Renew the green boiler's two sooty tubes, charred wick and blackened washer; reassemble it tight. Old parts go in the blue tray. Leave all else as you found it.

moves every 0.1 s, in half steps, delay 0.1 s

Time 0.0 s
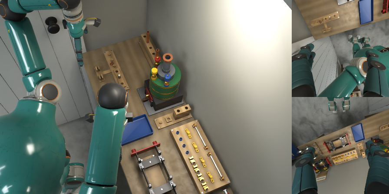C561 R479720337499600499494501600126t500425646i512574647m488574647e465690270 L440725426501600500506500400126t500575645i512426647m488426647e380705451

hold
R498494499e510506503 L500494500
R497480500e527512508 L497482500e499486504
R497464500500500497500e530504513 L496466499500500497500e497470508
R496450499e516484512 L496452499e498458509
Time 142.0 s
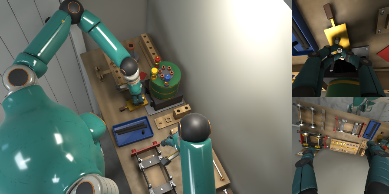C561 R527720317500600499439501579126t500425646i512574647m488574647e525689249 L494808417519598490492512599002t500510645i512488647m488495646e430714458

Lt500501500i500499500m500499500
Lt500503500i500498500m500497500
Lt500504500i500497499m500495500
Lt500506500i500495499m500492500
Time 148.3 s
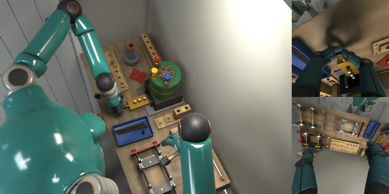C561 R527720317500600499439501579126t500425646i512574647m488574647e525689249 L472812409521598504509494599001t500511645i512499644m488487647e428714459

hold
L501500502
L505500504500502500500
L511500504
L511498504
L511498504
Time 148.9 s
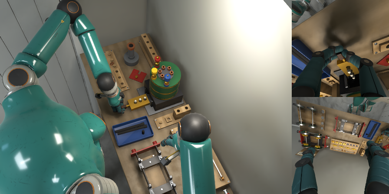C561 R526720317500600499439501579126t500425646i512574647m488574647e525689249 L473812409521598504510494599001t500511645i512499644m488487647e428714459

L511500504
L511500504
L511500504
L508500504
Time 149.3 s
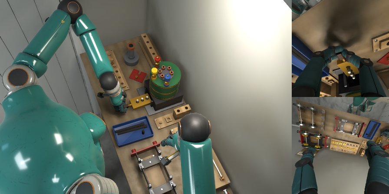C561 R527720317500600499439501579126t500425646i512574647m488574647e525689249 L476812410521598504510494599001t500511645i512499644m488487647e428714459

L504500502e505494496
hold
hold
hold
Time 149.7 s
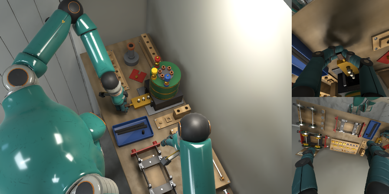C561 R527720317500600499439501579126t500425646i512574647m488574647e525689249 L477812411521598504510494599001t500511645i512499644m488487647e429713458

L518500507i500501500m500512495
L535500513
L543500517
L545500519t500494498m500511496
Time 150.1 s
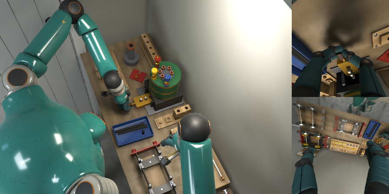C561 R526720317500600499439501579126t500425646i512574647m488574647e525689249 L481812412521598504510494599000t500511645i512500644m488487647e430713457

L545500519t500497499i500497501m500508497e520494490
L545500519t500498499
L542500518t500498499
L538500516t500497499
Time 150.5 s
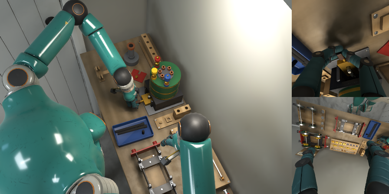C561 R527720318500600499439501579126t500425646i512574647m488574647e525689249 L490812416521598504510494599002t500512645i512498644m488488646e434713455

L527502509m500507497
L518500507
L512500506m500507498
L509502505
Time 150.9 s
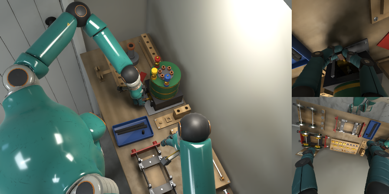C561 R527720317500600499439501579126t500425646i512574647m488574647e525689249 L497812418521598504510494599003t500512645i512497645m488488646e436713454

hold
Lt500498499m500505498
Lt500499500m500502499
Lt500501500i500499500m500499500
Lt500502500i500497500m500498500
Lt500504500i500496500m500497500
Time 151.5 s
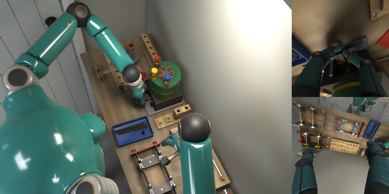C561 R527720317500600499439501579126t500425646i512574647m488574647e525689249 L498812419521598504510494599005t500513646i512497645m488487647e437714454

Lt500504500i500495500m500496500
L502500499i500495501
Lt500501500i500492501m500499500
Li500493502
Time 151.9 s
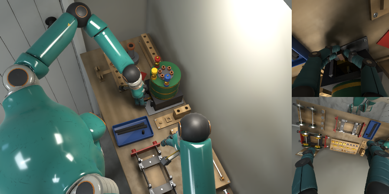C561 R527720317500600499439501579126t500425646i512574647m488574647e525689249 L498812419521598504510494599013t500517646i512492645m488483647e437714454

Li500494501
hold
hold
L489476496
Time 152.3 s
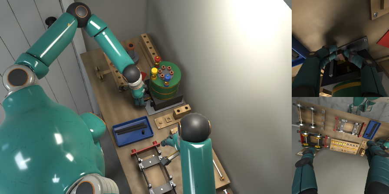C561 R527720317500600499439501579126t500425646i512574647m488574647e525689249 L498812419521598504510494599017t500517646i512484646m488483647e437714454

L478452494e479462506
L473446508e467456510
L470454526t500502500i500498500m500499500e455464514
L468466557498496504500e443474521
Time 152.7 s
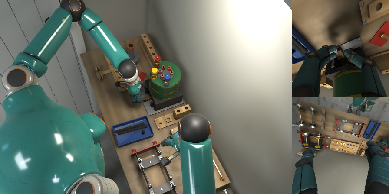C561 R527720317500600499439501579126t500425646i512574647m488574647e525689249 L493803420521598504510494599017t500517646i512484646m488483647e432708455

L472480585496486505500e439484522
L483502602493464513500
L499512604489444519500
L509520587490440520500
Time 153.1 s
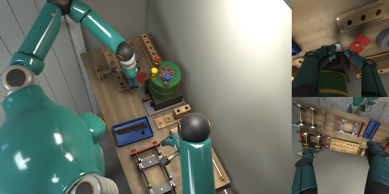C561 R526720318500600499439501579126t500425646i512574647m488574647e525689249 L489800439514599503491499600020t500519646i512482646m488482647e421704460

L510520565493448518500
L507518545497462512500
L506520531499474508500
L505526516501486504500
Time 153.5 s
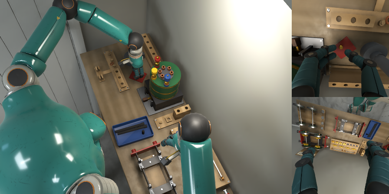C561 R527720318500600499439501579126t500425646i512574647m488574647e525689249 L490804452502600500457501590020t500519646i512482646m488482647e424710460

L502530506
L498520501500500500500
hold
L500500500
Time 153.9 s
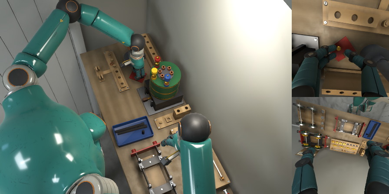C561 R527720318500600499439501579126t500425646i512574647m488574647e525689249 L491809453500600500454500589020t500519646i512482646m488482647e427714459

hold
hold
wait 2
L499510496500498500500
L499520493
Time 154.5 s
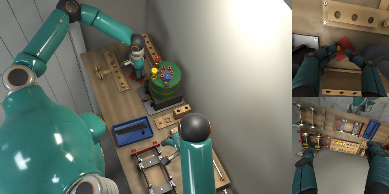C561 R527720317500600499439501579126t500425646i512574647m488574647e525689249 L491809453500600500453500589020t500519646i512482646m488482647e427714459

L499522496500498500500
L502516499
L500510500
hold
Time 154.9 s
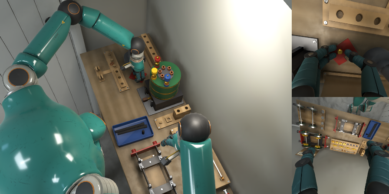C561 R527720317500600499439501579126t500425646i512574647m488574647e525689249 L491814452500600500452500588020t500519646i512482646m488482647e428716459

hold
Lt500495500i500503500m500505500
Li500504500
Lt500495500i500504500m500505500
Lt500495500i500504500m500506500
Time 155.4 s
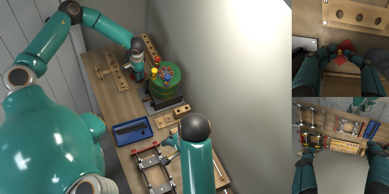C561 R527720317500600499439501579126t500425646i512574647m488574647e525689249 L491814452500600500452500588014t500516646i512484646m488485647e428716459

Lt500495500i500504500m500505500
Lt500499500i500504500m500506500
Li500504500m500501499
Li500505500m500500499
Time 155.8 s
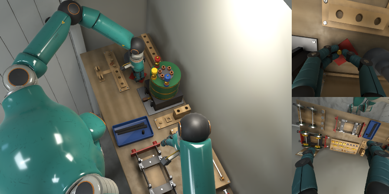C561 R527720317500600499439501579126t500425646i512574647m488574647e525689249 L491814452500600500452500588006t500512646i512488647m488490647e428716459

Lt500498499i500501500m500502499
Lt500494498i500501499m500505499
Lt500492497i500503498m500506498
hold
Li500504498
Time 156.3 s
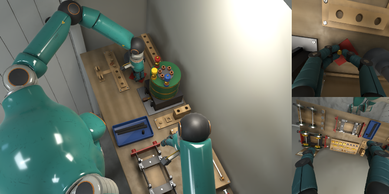C561 R527720318500600499439501579126t500425646i512574647m488574647e525689249 L491814452500600500452500588004t500512645i512490646m488492646e428716459

hold
hold
Lt500491496i500506497m500507497
L500498500t500490496i500507497m500508497
L500492500
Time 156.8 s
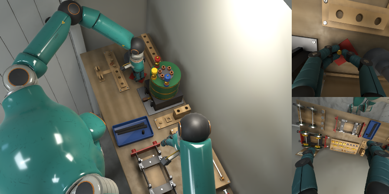C561 R527720317500600499439501579126t500425646i512574647m488574647e525689249 L491814452500600500452500588003t500511645i512490646m488492646e428716459

L500480500
L502456499
L498434494496498501500t500490495i500507497
L486424475476492501500t500489495i500508497m500508497
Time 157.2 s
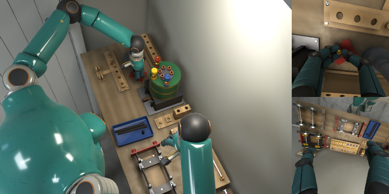C561 R527720318500600499439501579126t500425646i512574647m488574647e525689249 L491811452500600500452500588002t500510645i512490646m488493646e427713459

L470424455455486504500t500488494m500509496
L458426436441482508500i500509497
L453428423431480508500e445504517
L452430415426476512500
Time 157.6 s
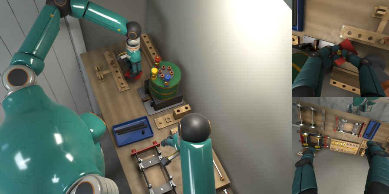C561 R527720318500600499439501579126t500425646i512574647m488574647e525689249 L485792443499596471444523580001t500510645i512490646m488494646e417709462

L458434413429472512500
L480452409445456507500
L505474405462440504500
L525498415477432500500
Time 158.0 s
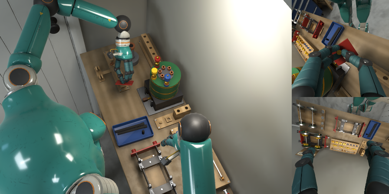C561 R527720318500600499439501579126t500425646i512574647m488574647e525689249 L477778423506571430427551546001t500510645i512490646m488494646e404712465

L539516429489428496500
L545524437489430493500
L545524440485434491500
L546526439479436486500
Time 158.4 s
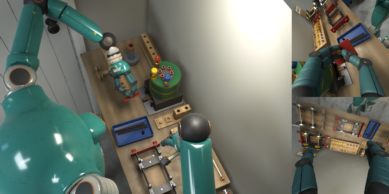C561 R527720317500600499439501579126t500425646i512574647m488574647e525689249 L485780406543562434417556498001t500510645i512490646m488494646e397712466

L550526436473438481500e541560504
L544530443468438479500e534614504
L539532452468440479500e526648495
L528524468472442476500e507662482
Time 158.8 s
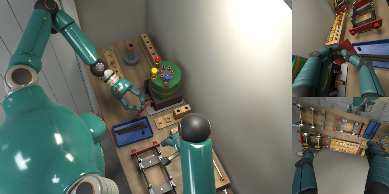C561 R527720317500600499439501579126t500425646i512574647m488574647e525689249 L496785394577543452436559451001t500510645i512490646m488494646e404724466

L516518488477444477500
L498516514486442478500
L487510535496442478500
L476508551504444479500e475584464
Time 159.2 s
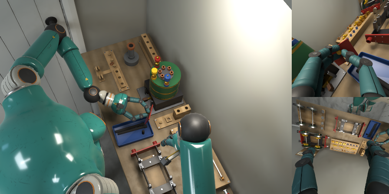C561 R527720317500600499439501579126t500425646i512574647m488574647e525689249 L501789393596523484473556422001t500510645i512490646m488494646e404755461

L469504562510446480500e476568466
L471504560510454477500e476560468
L476506554510462477500e478552472
L493504546510472480500e490534477
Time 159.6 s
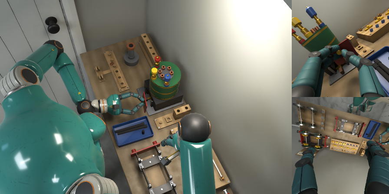C561 R527720317500600499439501579126t500425646i512574647m488574647e525689249 L495790407597507523514561422001t500510645i512490646m488494646e398771454

L510504543507480482500e502518483
L524508534503488490500e511508491
L531508524e516500501
L524504514500500500500
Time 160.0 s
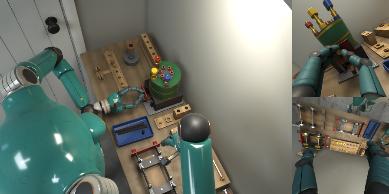C561 R527720317500600499439501579126t500425646i512574647m488574647e525689249 L496791416592494539534562429001t500510645i512490646m488494646e398776450

hold
hold
hold
hold
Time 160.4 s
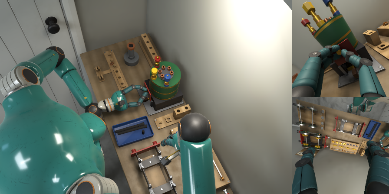C561 R527720318500600499439501579126t500425646i512574647m488574647e525689249 L499792418592494539534561429001t500510645i512490646m488494646e399775451

hold
hold
L506500505501498502500
L510502510
L513502510
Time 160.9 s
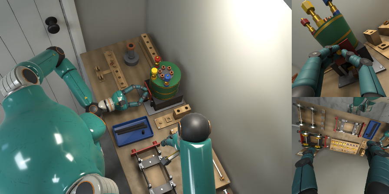C561 R527720317500600499439501579126t500425646i512574647m488574647e525689249 L500792419592495539534562429001t500510645i512490646m488494646e400775451

L511500507
L507498502
hold
L501500502
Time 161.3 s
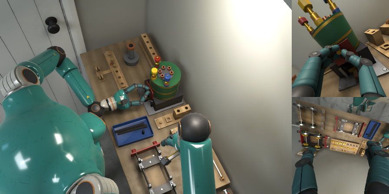C561 R527720317500600499439501579126t500425646i512574647m488574647e525689249 L502792420592495539534562429001t500510645i512490646m488494646e401775451

hold
hold
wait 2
L500500500500498500500
L500504500502496496500
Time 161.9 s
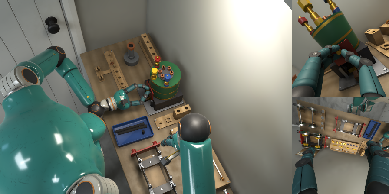C561 R527720317500600499439501579126t500425646i512574647m488574647e525689249 L502792420592495539534562429001t500510645i512490647m488494646e400775451

L500508500504498495500
L500510500
L503510500
L502510499
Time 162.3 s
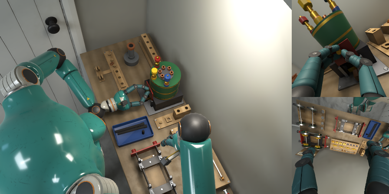C561 R527720317500600499439501579126t500425646i512574647m488574647e525689249 L501793420591492541536562431001t500510644i512490647m488494646e400777449

L500510500
L501512502
Le506500498
L500504500
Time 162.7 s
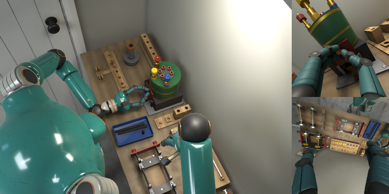C561 R527720317500600499439501579126t500425646i512574647m488574647e525689249 L502795420591492541536562431000t500509644i512490647m488494646e400778449

hold
hold
hold
L500512500498500504500
L500524500496502508500
